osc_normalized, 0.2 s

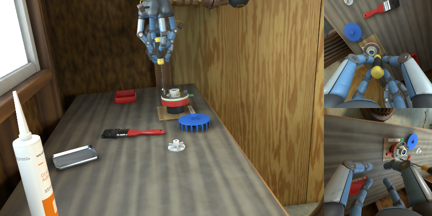R 633 -529 1142, 5 42 -91, 77 56 31, 53, tips 0 -36 178, 37 0 179, 0 36 179, -36 0 179. L 671 -320 1226, 0 0 -100, 99 15 0, 41, tips 0 30 179, 30 0 179, 0 -30 178, -30 0 178. Base. Camera 863 868 1383, -14 -94 -32, -98 18 -9

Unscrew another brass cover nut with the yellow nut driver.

[0.000, 0.000, 0.000, 0.000, 0.000, 0.000, 0.45, 0.000, 0.000, 0.000, 0.000, 0.000, 0.000, 0.000, 0.000, 0.000, 0.000, 0.000, 0.000, 0.003, 0.000, 0.003, 0.002, 0.003, -0.563, 0.65, 0.000, -0.027, 0.002, -0.030, -0.001, 0.002, 0.000, 0.022, 0.001, 0.023, 0.000, 0.001, 0.000, 0.000, 0.000]
